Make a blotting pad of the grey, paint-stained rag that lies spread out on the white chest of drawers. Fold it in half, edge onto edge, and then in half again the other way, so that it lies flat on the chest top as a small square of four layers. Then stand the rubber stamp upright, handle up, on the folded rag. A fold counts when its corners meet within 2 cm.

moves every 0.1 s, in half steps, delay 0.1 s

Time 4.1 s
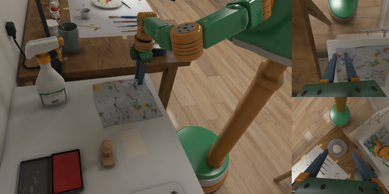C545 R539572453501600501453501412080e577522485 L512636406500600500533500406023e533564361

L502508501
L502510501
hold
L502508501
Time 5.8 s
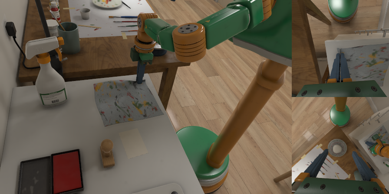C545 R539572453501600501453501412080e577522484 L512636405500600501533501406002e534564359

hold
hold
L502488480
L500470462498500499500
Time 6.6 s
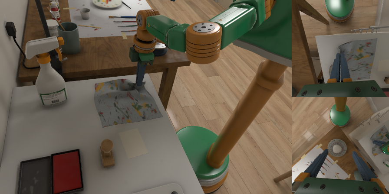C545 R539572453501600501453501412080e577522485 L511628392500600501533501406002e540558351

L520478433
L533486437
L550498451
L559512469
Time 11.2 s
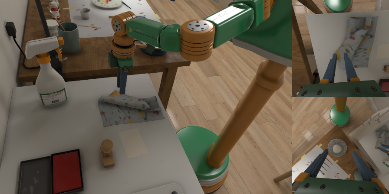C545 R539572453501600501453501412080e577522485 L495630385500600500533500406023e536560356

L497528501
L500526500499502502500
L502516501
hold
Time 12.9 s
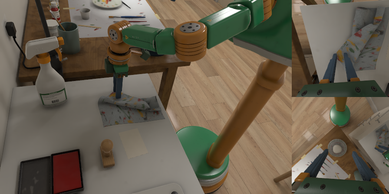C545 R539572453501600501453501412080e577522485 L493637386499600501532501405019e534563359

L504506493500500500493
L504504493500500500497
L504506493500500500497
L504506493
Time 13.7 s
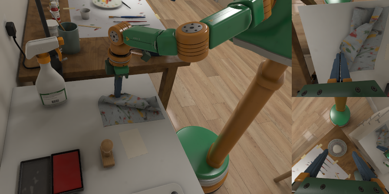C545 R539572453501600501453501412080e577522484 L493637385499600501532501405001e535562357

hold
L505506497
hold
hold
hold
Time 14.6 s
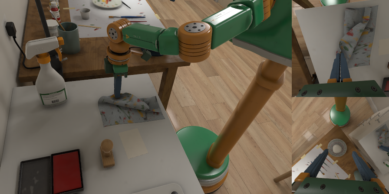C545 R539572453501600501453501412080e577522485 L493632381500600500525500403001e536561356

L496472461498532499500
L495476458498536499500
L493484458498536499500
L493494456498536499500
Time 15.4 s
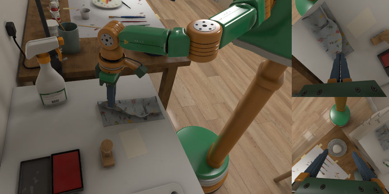C545 R539572453501600501453501412080e577522485 L489628363500600500474500403001e539557352

L499532472498514499500
L499528479
L500516487
hold
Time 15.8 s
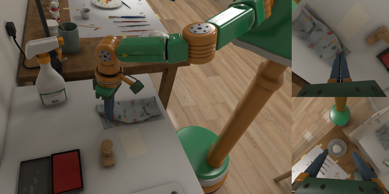C545 R539572453501600501453501412080e577522485 L489634357501600500466500406001e538560353

hold
hold
hold
L501480509
L499462515501500503500
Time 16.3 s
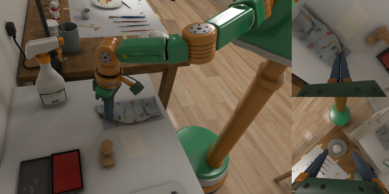C545 R539572453501600501453501412080e577522485 L489634357500600499466500406001e538560353

L503462505
L504476493
L504500489
L504520487
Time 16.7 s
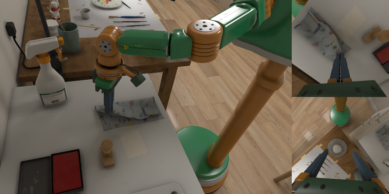C545 R539572453501600501453501412080e577522485 L488627358499600500466500406001e539558352

L506528487
L508526490
L506516496
hold
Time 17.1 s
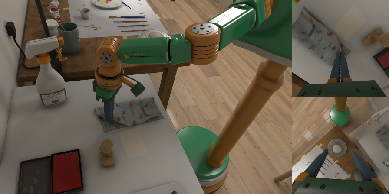C545 R539572453501600501453501412080e577522485 L489633355500600500467500406001e539559352

hold
hold
L504496501500500500513
L504490501500500500514
L504476501
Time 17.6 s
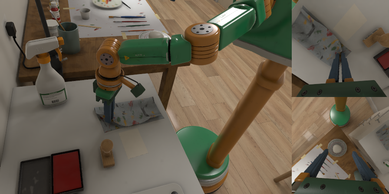C545 R539572453501600501453501412080e577522485 L489633355500600500467500406014e539559352

L507464504500504500510
L518468510499520497500
L528476518499538497517
L540484526500558500500
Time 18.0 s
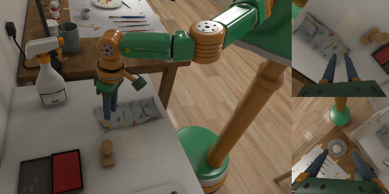C545 R539572453501600501453501412080e577522485 L490627356500600500461500408025e541557350

L551488531500572500515
L556490535501574498500
L552492534501570498506
L541494528501556498500
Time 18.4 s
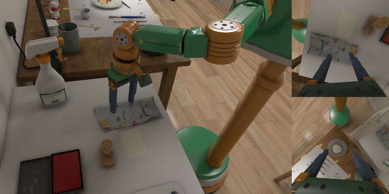C545 R539572453501600501453501412080e577522485 L499624362499600499422499437057e547553344

L530496518501538496500
L516498509501518498500
L505500504501506498500
hold
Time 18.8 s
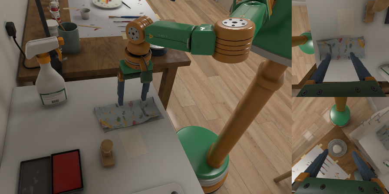C545 R539572453501600501453501412080e577522485 L505623366500600500407500463063e550551343

hold
L501522503499502502488
L499544504499504502484
L497546503
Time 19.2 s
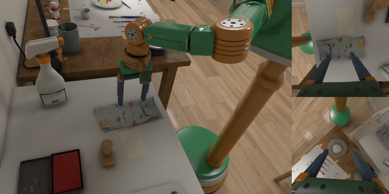C545 R539572453501600501453501412080e577522485 L505625367500600500407500464055e549551343

L499538502
L501532503
L502526501
L502514501
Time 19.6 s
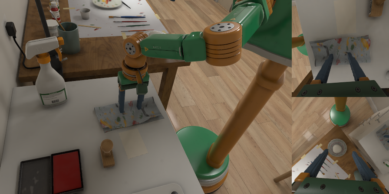C545 R539572453501600501453501412080e577522485 L505635367500600500406500465047e547554345

L502504501
hold
hold
hold
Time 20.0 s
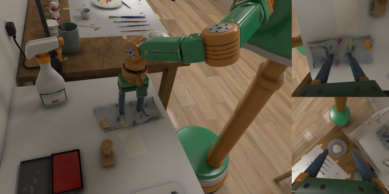C545 R539572453501600501453501412080e577522485 L505636367500600500406500465047e546555345

L502502501500502500500
L502504501501502498500
hold
hold
hold
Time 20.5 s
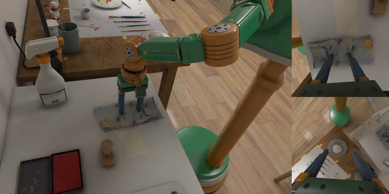C545 R539572453501600501453501412080e577522485 L505637367501600500406501465047e546555346

L500504500500500500490
L498504499
L496504499500500500490
L496504499499500502490
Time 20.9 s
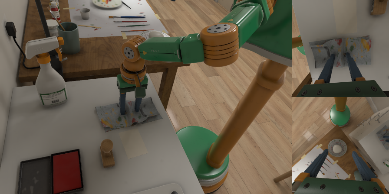C545 R539572453501600501453501412080e577522485 L504637367501600500406501465029e546556346

L497504497499500502490
L497504497500500500490
L496506499500500500492
L496504499
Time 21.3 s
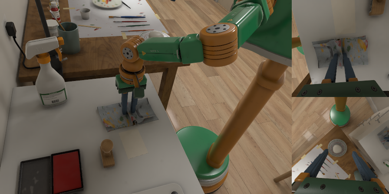C545 R539572453501600501453501412080e577522485 L503637367501600500406501465011e545556346

L494504498500500500495
L494504498
L496506499
L496504499
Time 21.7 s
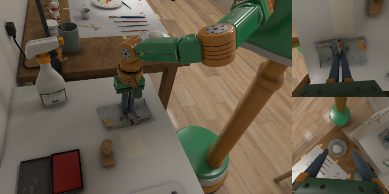C545 R539572453501600501453501412080e577522484 L502637366501600501406501465006e545556347

L497504497
L499504497499500502490
hold
hold
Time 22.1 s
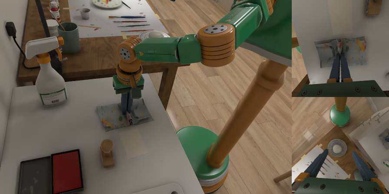C545 R539572453501600501453501412080e577522484 L501637366501600500406501465003e544557347

L498480499498500506500
L493452496496500511500
L482430492495500515500
L470422488493500516500
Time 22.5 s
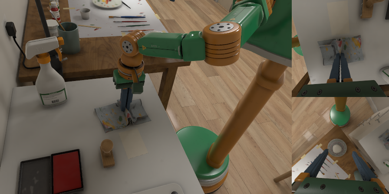C545 R538572453501600501453501412080e577522485 L500630365495600499406495466003e546554345

L453426483493498516500
L441438481494498519500
L445456482493500523500
L461476485489500526500
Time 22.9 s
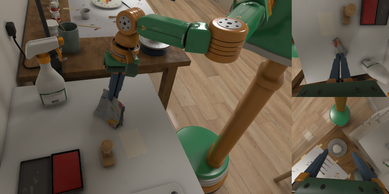C545 R539572453501600501453501412080e577522485 L489616361482598494408481466003e547552345

L495510496488500530500
L529540507488500532500
L548550516487500534500
L553550519488502536500
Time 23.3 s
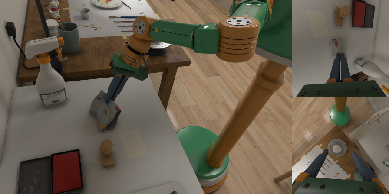C545 R539572453501600501453501412080e577522485 L489620361461591484415458468003e551549342

L549544522491502535500
L544536521492502531500
L541530517491500527500
L539524517492500525500
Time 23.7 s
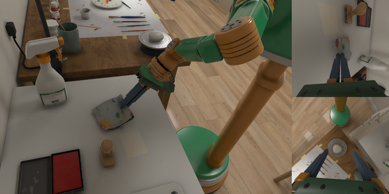C545 R539572453501600501453501412080e577522485 L500630365441577478427437474003e552550341

L537516516496500518500
L531510514
L518504508
hold
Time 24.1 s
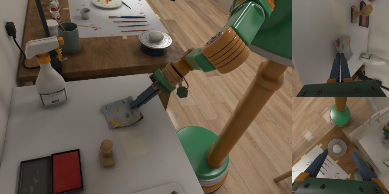C545 R539572453501600501453501412080e577522485 L507633368434571476434429475003e549557344

L502500501
hold
L500496500501500498500
L493480496503500490500
L485462493507500479500
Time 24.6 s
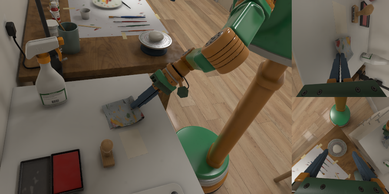C545 R539572453501600501453501412080e577522485 L507633368434571476433430475003e549557344

L479448493510500470500
L475438492512500462500
L473434491514498456500
L475434498519496454500
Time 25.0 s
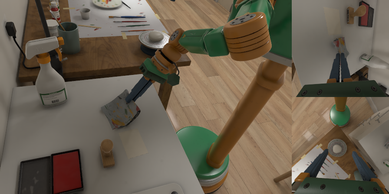C545 R539572453501600501453501412080e577522485 L502623366451585481420448471003e555546340

L484448510523486463500
L494464519525472475500
L499478521524456485500
L501486521522448490500
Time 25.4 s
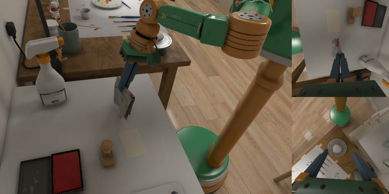C545 R539572453501600501453501412080e577522485 L497611367477597493414476455003e553547341

L503490524521446494500
L502492526523444495500
L502494526523444495500
L501494530523446495500
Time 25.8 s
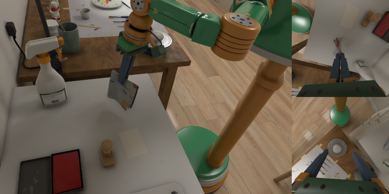C545 R539572453501600501453501412080e577522485 L497608372483599502438491422003e550549343

L503496530521446492500
L504498533521446488500
L504498533521444486500
L503498535521444486500
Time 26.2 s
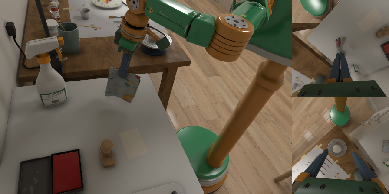C545 R539572453501600501453501412080e577522485 L496607379487599511474508404003e547551344

L501500534521446488500
L502500532521448488500
L504500527516456489500
L504500520513468492500
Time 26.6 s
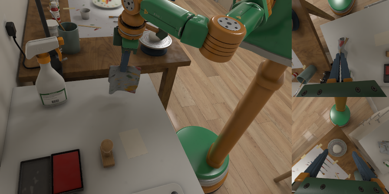C545 R539572453501600501453501412080e577522485 L496607386491597522516523404003e546552345

L503500511508482496500
hold
hold
hold
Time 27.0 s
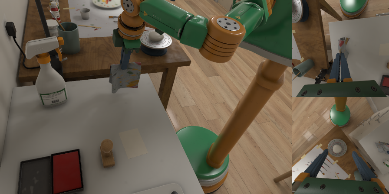C545 R539572453501600501453501412080e577522485 L496607388491596526532528409003e545552346

hold
hold
hold
hold
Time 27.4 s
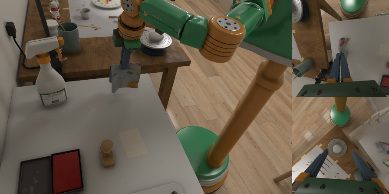C545 R539572453501600501453501412080e577522485 L496607388491596526531528409003e545552345

hold
hold
hold
hold
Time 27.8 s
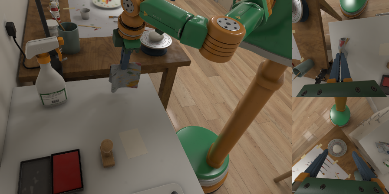C545 R539572453501600501453501412080e577522485 L496607388491596526531527409003e545552345

hold
hold
hold
L506516494506500502500
L509530484509500505500
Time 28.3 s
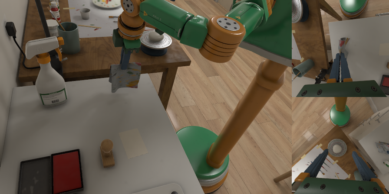C545 R539572453501600501453501412080e577522485 L496607388491596526531527409003e545552345

L512528468497498501500
L516522457485498495500
L516522457477500493500
L516524463473500491500
